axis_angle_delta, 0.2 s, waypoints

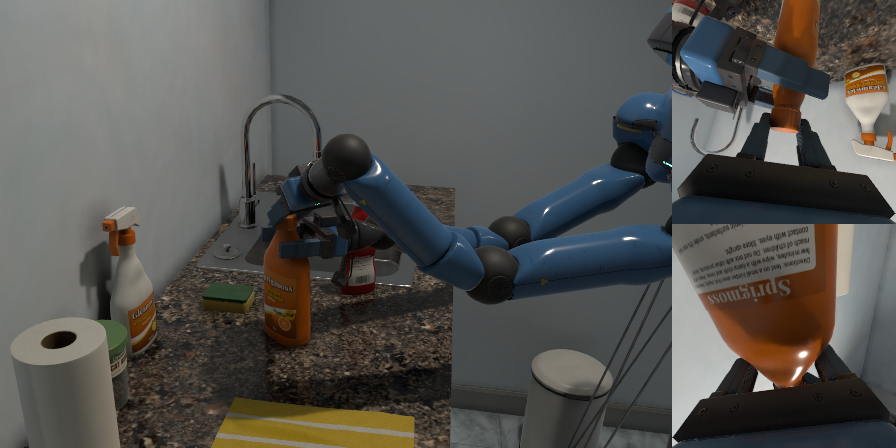R 799 277 203, 78 61 9, -62 79 1, 71. L 784 265 251, 56 -52 -65, 68 73 0, 38. Camera 516 1328 681, 15 -91 -38, -98 -17 2

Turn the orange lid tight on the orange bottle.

right position: 0.1 0.2 -1.6; rotation: -0.86 0.50 0.13 1.4; gripper: 6.2
left position: 0.4 0.1 -0.2; rotation: 0.01 0.06 -1.00 8.5; gripper: 0.0
